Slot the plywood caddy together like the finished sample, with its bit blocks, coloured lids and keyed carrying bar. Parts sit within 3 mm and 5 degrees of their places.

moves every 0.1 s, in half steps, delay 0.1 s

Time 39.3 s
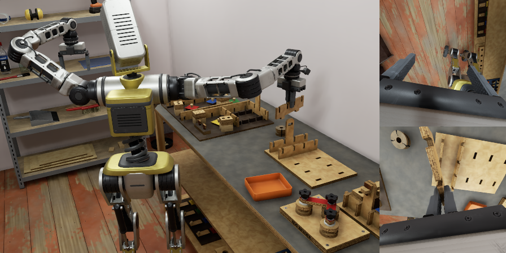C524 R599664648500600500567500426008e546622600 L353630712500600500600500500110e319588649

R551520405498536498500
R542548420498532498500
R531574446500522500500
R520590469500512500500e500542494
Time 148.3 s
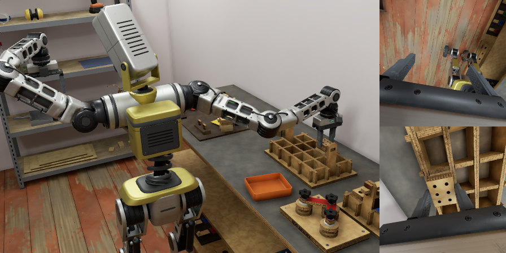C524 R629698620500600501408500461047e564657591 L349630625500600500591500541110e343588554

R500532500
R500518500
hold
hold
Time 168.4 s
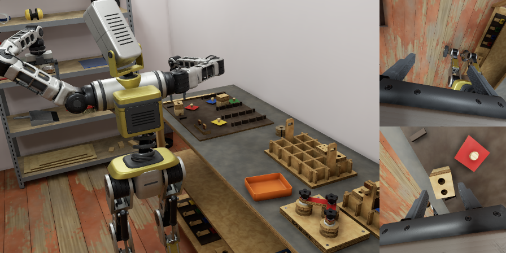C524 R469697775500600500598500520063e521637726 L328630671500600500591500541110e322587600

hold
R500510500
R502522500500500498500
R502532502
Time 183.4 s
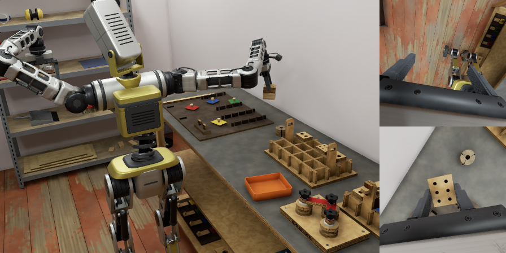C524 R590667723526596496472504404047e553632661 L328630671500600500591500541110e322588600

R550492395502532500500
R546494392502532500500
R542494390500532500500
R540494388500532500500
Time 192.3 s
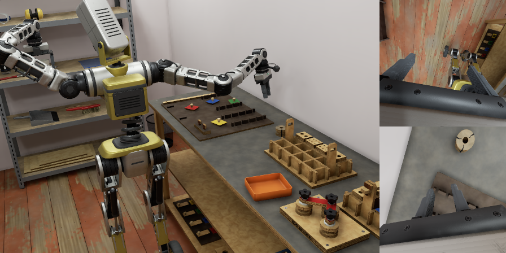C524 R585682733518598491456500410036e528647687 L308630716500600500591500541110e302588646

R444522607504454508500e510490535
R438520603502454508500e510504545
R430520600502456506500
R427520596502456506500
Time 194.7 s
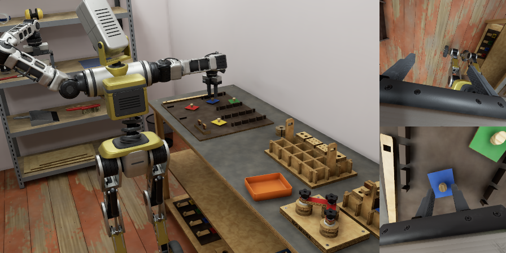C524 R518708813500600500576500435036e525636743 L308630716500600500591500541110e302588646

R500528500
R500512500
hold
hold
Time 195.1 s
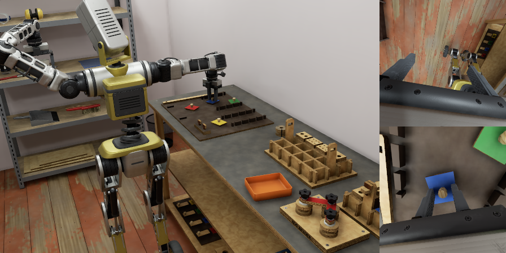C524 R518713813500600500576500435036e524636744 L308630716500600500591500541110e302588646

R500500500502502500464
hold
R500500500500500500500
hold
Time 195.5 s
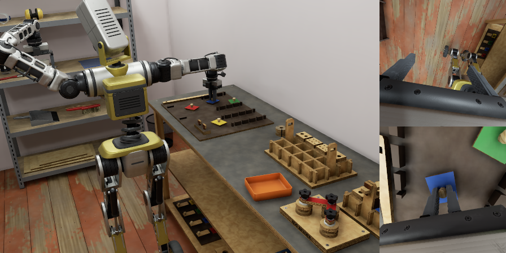C524 R518713813500600501575501434016e525636744 L308630716500600500591500541110e302588646

R500498500
R500484498
R500468500
R500450500
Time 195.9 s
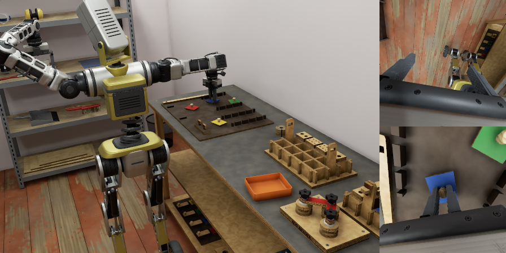C524 R519711813500600500576500435016e525636744 L308630716500600500591500541110e302588646

R498438500
R500444500
R500462500
R500482500
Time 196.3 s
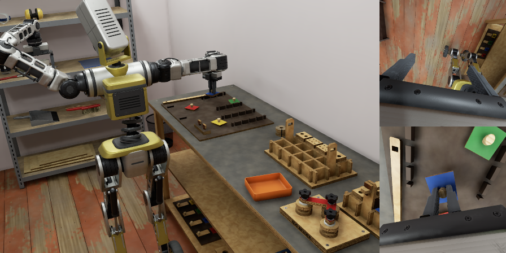C524 R519700813500600501576501435016e526636741 L308630716500600500591500541110e302588646

hold
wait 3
B500500499
B507500489
B519500474
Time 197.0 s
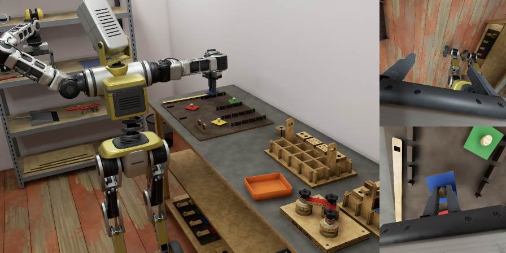C524 R519698812500600500576500435016e526636741 L308630717500600500591500541110e302588646

B527499463
R500502504 L500502508 B525499465
B515500480
B504500487
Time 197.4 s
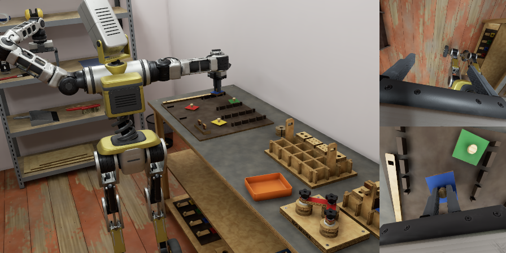C524 R527699811500600500570500428016e528636739 L308630735500600500595500533110e296588664

R498496498 L498500492 B499500479
R500500500 L500500498 B498500461
R502502500 B499500446
R502502498 B500500437
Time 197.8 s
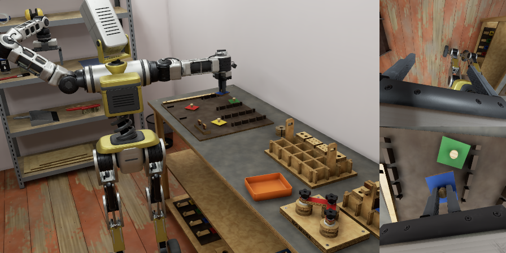C524 R535698803500600500564500423016e531636731 L312630742500600500597500526110e294588673

R502500498 B500500435
L500500502 B500500440
B500500451
L500500500 B500500466
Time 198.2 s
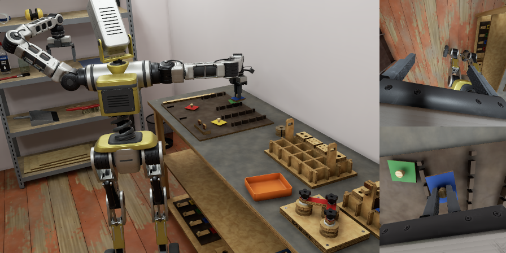C524 R555698777500600500549500413016e537636707 L324630759500600500600500508110e294588695

B500500485
R496498504 L496500498
hold
hold
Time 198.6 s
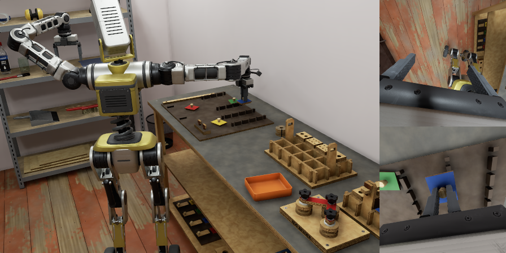C524 R560698768500600501543500410016e539636700 L329630764500600500600500501110e295588702

hold
R502480498
R505462490500496500500
R518458459500486500500
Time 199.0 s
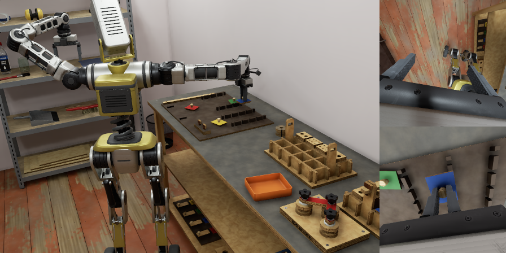C524 R560697769500600500544500410016e539636700 L329630764500600500600500502110e295588702

R538466424500474498500
R549474403500468498500
R552476397498464498500
R552478397498464498500e486520435
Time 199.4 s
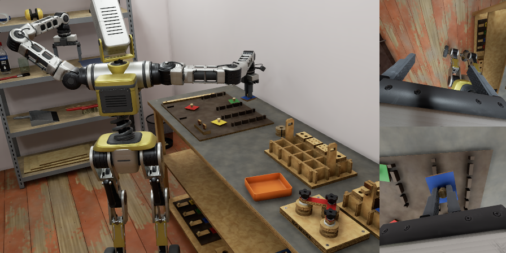C524 R567689755501600501558500418016e538638688 L329630764500600500600500501110e295588702

R552478395498464496500e483520439
R550480395498462498500e481512443
R548478392500462498500e481506447
R544478392500462498500
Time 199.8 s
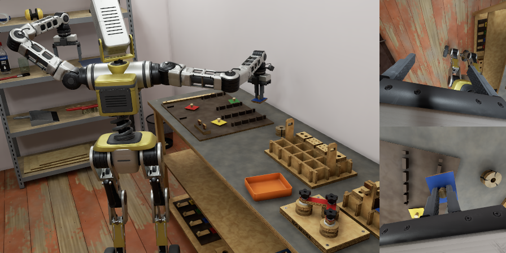C524 R578684732503600500578498437016e534641675 L329630764500600500600500501110e295588702

R540478390500462496500e477484445
R532478388500460496500
R528476387500460496500
R522476387500460498500
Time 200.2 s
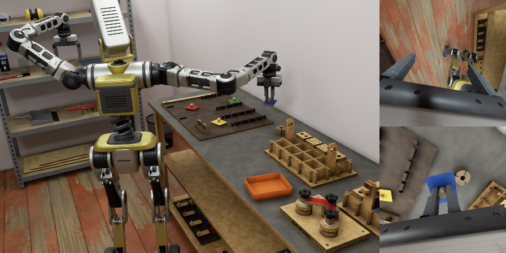C524 R587680709504600502592497461016e529639663 L329630764500600500600500502110e295588702

R516476387500460498500e472490458
R510476384500460498500e474494463
R504478384500460496500
R500478384500460496500
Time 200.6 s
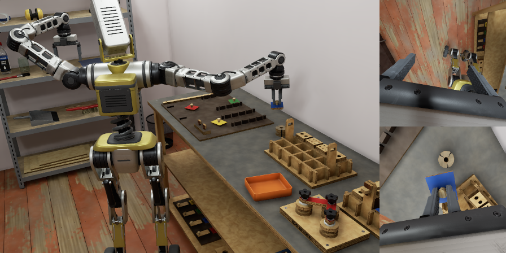C524 R590674684505600504599495489016e524637654 L329630764500600500600500501110e295588702

R498476386502458498500
R496476386502458498500
R496482388500460498500e485486487
R495508400500466498500
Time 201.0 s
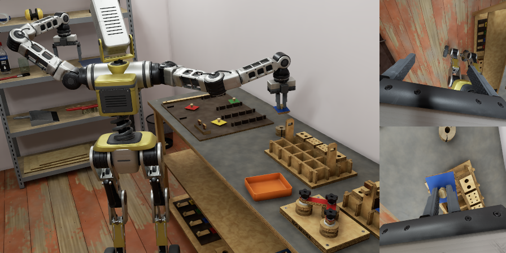C524 R590669659505600508598493519016e518633647 L329630764500600500600500501110e295588702

R496540420500472500500
R499568452500482500500
R501584482
R500590498
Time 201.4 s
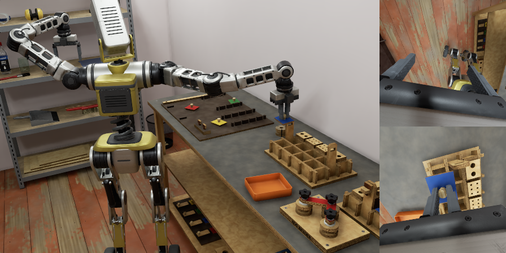C524 R589676642504599509592492538016e517635646 L329630764500600500600500501110e295588702

R500586500
R500568502
R500548502
R500524500
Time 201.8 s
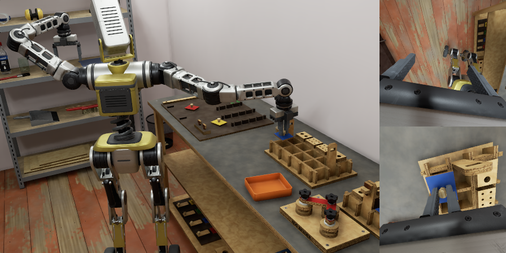C524 R590694642504599509592492539016e516644646 L329630764500600500600500501110e295588702

hold
hold
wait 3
R500500502
hold
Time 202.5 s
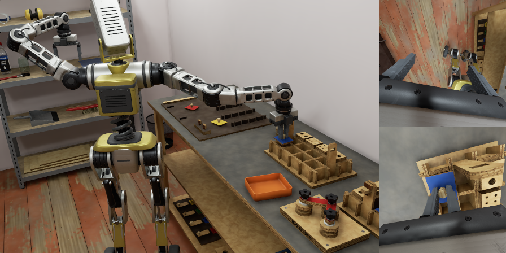C524 R590697642505599509592492539016e516645646 L329630764500600500600500501110e295588702

hold
hold
R500510502
R500518504498500502500
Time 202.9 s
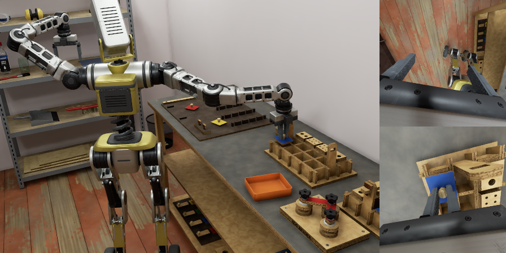C524 R590697642505599509592492539016e515645646 L329630764500600500600500501110e295588702

R500514500
R498506494
R498504496492500506500
R500508500481500509500
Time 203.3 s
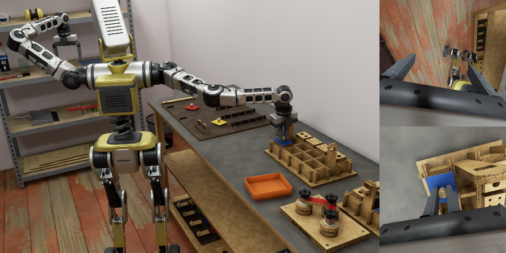C524 R589700641503600508592494539016e516646646 L329630764500600500600500501110e295588702

R502510504484500507500e513506515
R502510504e508512508
Re502504502
hold
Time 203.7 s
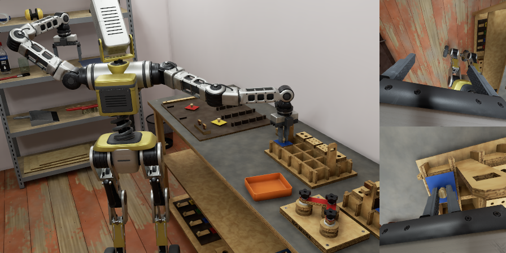C524 R590702642499600499592501539016e518647649 L329630764500600500600500501110e295588702

hold
hold
R500502500
R500500500500500500514
hold
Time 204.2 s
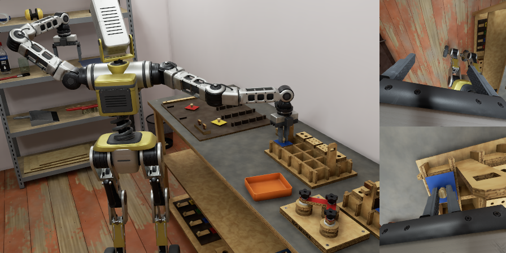C524 R590702642500600499592501539017e518646649 L329630764500600500600500501110e295588702

hold
hold
R500496500
R500480500
R500458500
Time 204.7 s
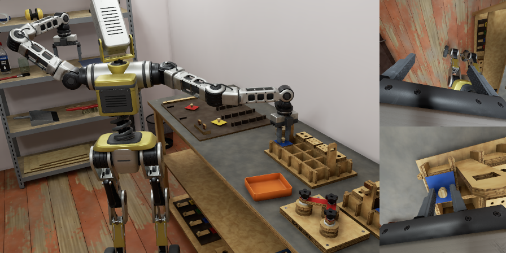C524 R590701642499600499592501539030e518646648 L329630764500600500600500502110e295588702

R500428500
R500404502500500500506
R497392514500498502500
R494400530502496502500e504458504
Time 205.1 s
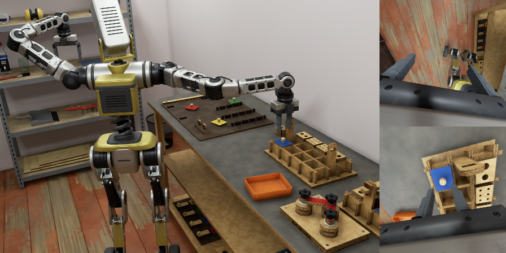C524 R590687642500600499592501539036e518639647 L329630764500600500600500501110e295588702

R488438565502494500500
R483478597500490500500
R478506613500488500500
R478518615500488500500
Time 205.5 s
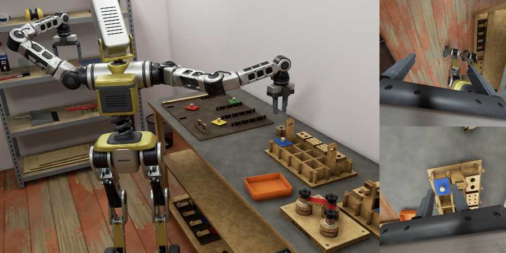C524 R587673658499600499590501545036e518634647 L329630764500600500600500502110e295588702

R478522615500488500500e508500506
R478522617502488500500e513502515
R476520617502488500500
R476520617502488500500
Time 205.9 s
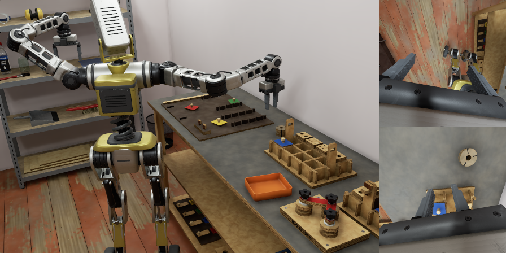C524 R582677680500600499586501551036e519635648 L329630764500600500600500501110e295588702

R472520615502488502500e526512533
R466520612502488502500e528514538
R460520608500488500500e526510537
R452520606500488500500
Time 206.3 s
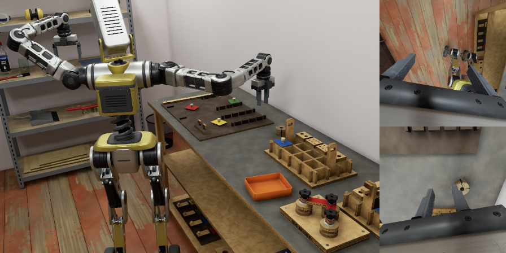C524 R575682707499600499580501560036e525637655 L329630764500600500600500501110e295588702

R444518603502490500500
R439518599502490500500
R431518592500488500500e522502541
R425518588500488500500e522506545
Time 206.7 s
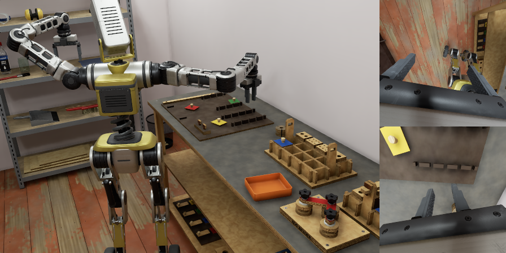C524 R563686729500600499575501566036e530637664 L329630764500600500600500502110e295588702

R419516586502490500500
R414516579502492500500
R410516575500490500500
R408516573500490502500
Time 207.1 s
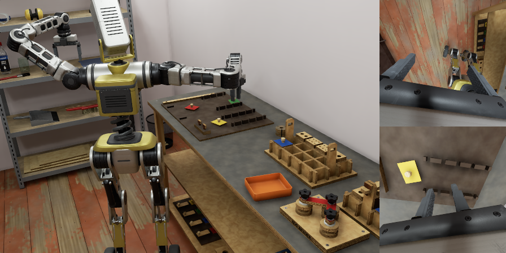C524 R545689747500600500570500571036e534637674 L329630764500600500600500501110e295588702

R408514571502490502500
R408514571502492500500
R408514571500492500500
R408516571500490500500
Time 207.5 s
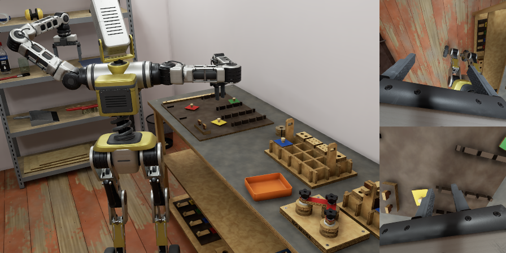C524 R525692762500600500565500576036e538636689 L329630764500600500600500501110e295588702

R408516571500490500500
R408516571502490500500
R408514573502490502500e482494605 Le500498500
R408516571500492502500e474492607
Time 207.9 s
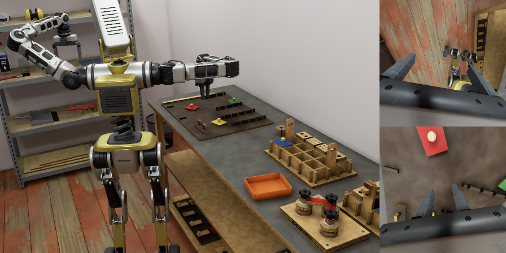C524 R505696777500600500559500581036e538635710 L329630764500600500600500501110e295588702

R414520567500492500500e466496600
R425528556500492500500
R456534534
R485534511
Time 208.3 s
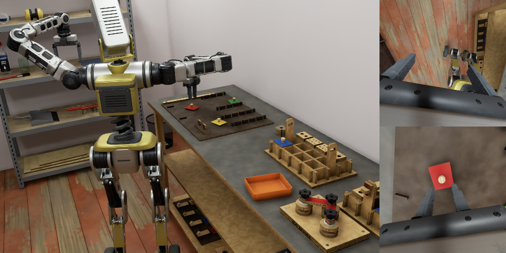C524 R487701790500600499554501584036e531635732 L329630764500600500600500501110e295588701

R500522500
R502508500502500500500
hold
hold
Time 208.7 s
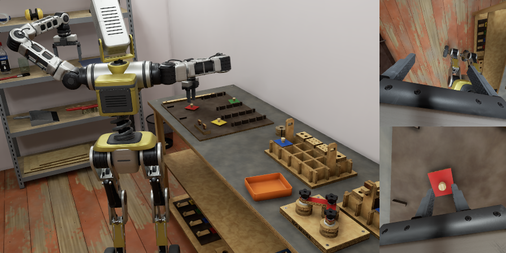C524 R487705791500600500554500584036e529636734 L329630764500600500600500501110e295588701

R502512496
R502524496
R502536496
R500540500
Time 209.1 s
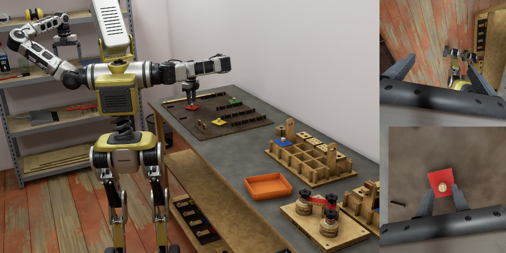C524 R487708790500600500554500584036e530637734 L329630764500600500600500501110e295588701

R500530500
hold
R500502500
R500500500500500500464
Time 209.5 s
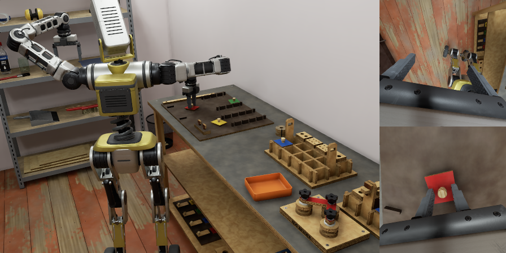C524 R487713790500600500554500584036e529639735 L329630764500600500600500501110e295588702

hold
hold
hold
R500496500
R500482500
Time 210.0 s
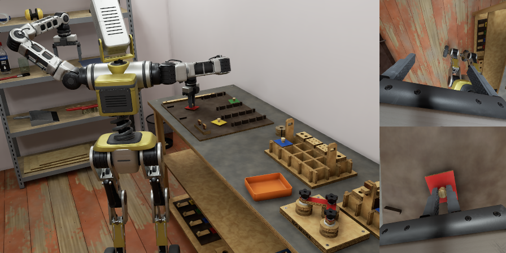C524 R487713790500600500554500584016e529639735 L329630764500600500600500501110e295588701

R500460500
R500436500
R500422500
R500432500
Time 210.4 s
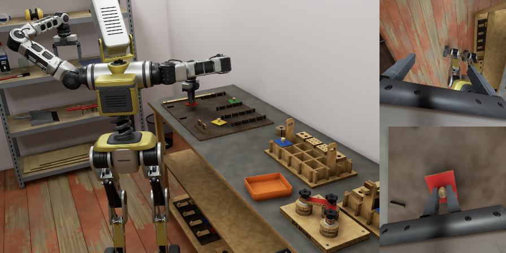C524 R487705790500600500555500584016e530637734 L329630764500600500600500501110e295588702

R500452500
R500476500
hold
hold
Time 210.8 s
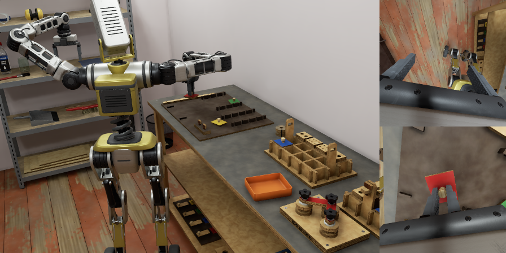C524 R487694790500600500554500584016e530634733 L329630764500600500600500501110e295588702

hold
hold
hold
R500502500
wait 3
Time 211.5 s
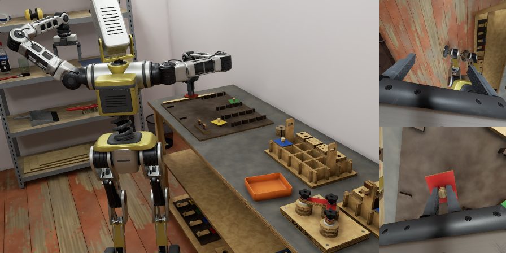C524 R487695790500600500554500584016e530634733 L329630764500600500600500501110e295588701

B496500505
B485500517
B470499534
R496496496502498500500 L498498492 B455498550
L498498492 B446497561
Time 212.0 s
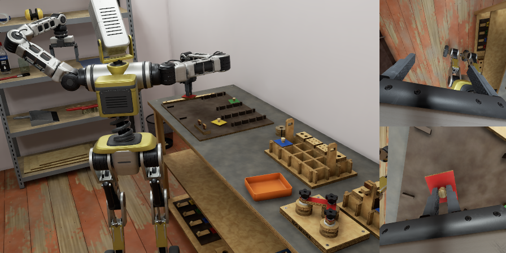C524 R482695789500600499550501586016e528634733 L325630755500600500600500506110e295588690

B444497564
B447497560
L500500502 B455498551
B468499537
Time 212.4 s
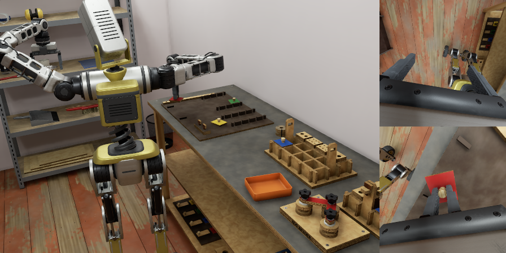C524 R464695776500600500533500594016e520634731 L316630714500600500597500524110e298588646

L500500504 B485499518
R502504504 L502502508 B494499498
B491500478
B480501460
